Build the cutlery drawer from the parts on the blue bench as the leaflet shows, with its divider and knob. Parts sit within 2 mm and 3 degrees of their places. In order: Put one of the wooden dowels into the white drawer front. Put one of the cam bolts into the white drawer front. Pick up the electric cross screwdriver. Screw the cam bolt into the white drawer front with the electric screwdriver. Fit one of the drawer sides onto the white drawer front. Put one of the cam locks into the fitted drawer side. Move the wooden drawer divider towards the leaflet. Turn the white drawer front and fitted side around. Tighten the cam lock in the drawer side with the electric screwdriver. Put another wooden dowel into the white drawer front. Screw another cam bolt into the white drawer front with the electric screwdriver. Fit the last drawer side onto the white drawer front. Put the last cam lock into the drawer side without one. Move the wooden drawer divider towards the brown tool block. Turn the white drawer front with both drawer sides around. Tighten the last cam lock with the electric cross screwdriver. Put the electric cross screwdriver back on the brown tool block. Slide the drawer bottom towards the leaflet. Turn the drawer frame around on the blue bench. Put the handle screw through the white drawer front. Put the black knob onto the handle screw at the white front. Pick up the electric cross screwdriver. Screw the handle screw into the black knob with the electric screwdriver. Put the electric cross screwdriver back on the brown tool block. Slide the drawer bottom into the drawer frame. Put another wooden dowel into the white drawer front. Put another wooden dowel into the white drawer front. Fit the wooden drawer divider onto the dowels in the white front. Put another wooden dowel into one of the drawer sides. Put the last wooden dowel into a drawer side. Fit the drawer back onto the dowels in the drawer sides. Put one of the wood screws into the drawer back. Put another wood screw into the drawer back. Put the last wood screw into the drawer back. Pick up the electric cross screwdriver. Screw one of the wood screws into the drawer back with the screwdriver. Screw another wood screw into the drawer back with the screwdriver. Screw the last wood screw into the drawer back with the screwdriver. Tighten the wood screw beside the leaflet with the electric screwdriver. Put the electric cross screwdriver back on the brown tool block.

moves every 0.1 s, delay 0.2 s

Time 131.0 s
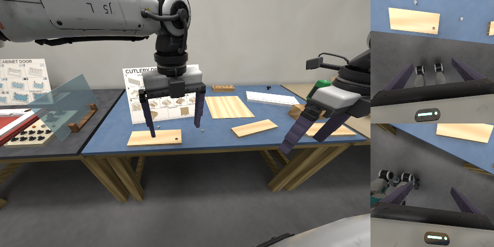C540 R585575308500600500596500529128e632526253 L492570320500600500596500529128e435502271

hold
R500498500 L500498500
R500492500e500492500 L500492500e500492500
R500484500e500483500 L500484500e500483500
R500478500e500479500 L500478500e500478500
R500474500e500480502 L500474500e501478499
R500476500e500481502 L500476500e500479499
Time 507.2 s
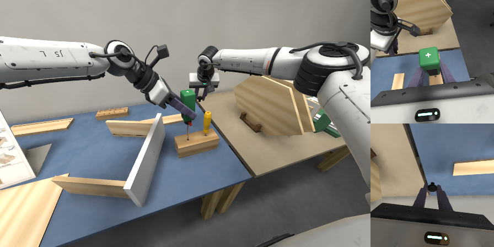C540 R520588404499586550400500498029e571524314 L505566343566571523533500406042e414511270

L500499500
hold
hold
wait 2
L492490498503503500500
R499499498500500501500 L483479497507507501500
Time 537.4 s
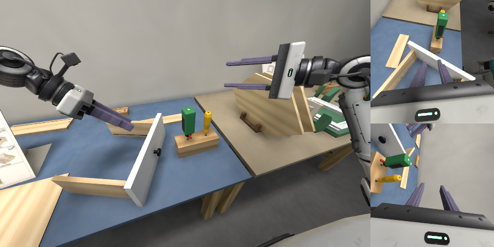C540 R533538352419520555500406535052e617580274 L447573328563575520553477419036e381515243

L456497471491492489500
L459497469491492488500e482514465
L462497469492491487500e485513465
L466496470493491486500e487516464
L469496470494492485500
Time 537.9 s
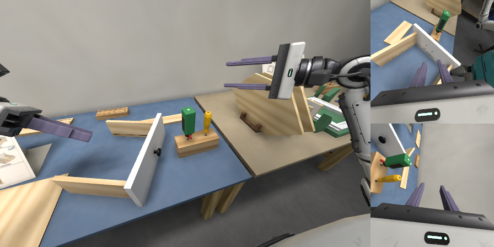C540 R533538352419520555500406535052e617580274 L423571312575563520558453434036e369523224

L471496471494492484500
L472496472495492484500
L474496473497492484500
L475496474497491484500
L475497475498491484500
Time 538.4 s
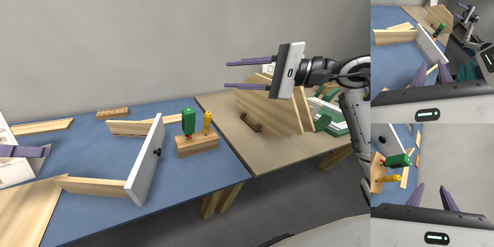C540 R533538352419520555500406535052e617580274 L407569297587541529550431448036e365534204

L476497475499491484500
L476498475499490484500
L475498475499490485500
L475499475500490485500
L475501475501489485500
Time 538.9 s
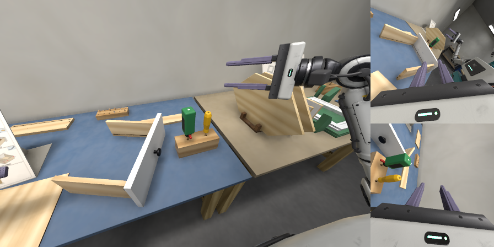C540 R533538352419520555500406535052e617580274 L393567283588515545535416459036e367544186

L474503475501488485500
L473504474501488486500e511504474
L473506473501488487500e511503477
L473508472501487487500
L473510471501486488500
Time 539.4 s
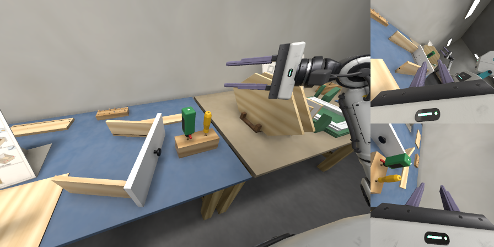C540 R533538352419520555500406535052e617580274 L378569269576491564520409464036e372549171

L473513469500486488500
L473516468499485489500e515508478
L473520466498485490500e517510478
L474523463498484490500e518509479
L475526462497484491500e521510479
